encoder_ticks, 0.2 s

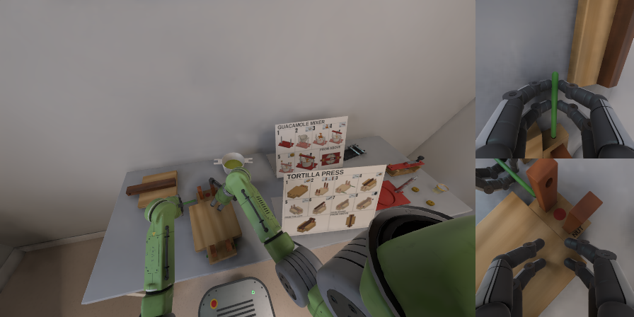R joints -18 -36 83 54 43 -98 86, 482 -10 57, 25 32 -91, 79 -61 0, 29, tips 18 -23 146, 18 23 146, -18 23 147, -18 -23 147. L joints -3 -18 26 104 24 -95 -142, 514 194 27, 53 5 -85, 84 10 53, 5, tips 18 10 146, 18 -10 146, -18 -10 146, -18 10 146. Torso joints 749. Base. Camera 107 -17 745, 66 -15 -74, -22 -98 0
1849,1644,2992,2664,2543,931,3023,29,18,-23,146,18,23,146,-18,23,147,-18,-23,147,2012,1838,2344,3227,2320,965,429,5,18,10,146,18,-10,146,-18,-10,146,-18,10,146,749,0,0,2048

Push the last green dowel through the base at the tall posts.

1849,1645,2983,2664,2537,942,3017,30,18,-23,146,18,23,146,-18,24,147,-18,-22,147,2006,1841,2343,3222,2318,969,430,0,18,1,142,18,3,140,-18,4,139,-18,-4,140,748,0,0,2048
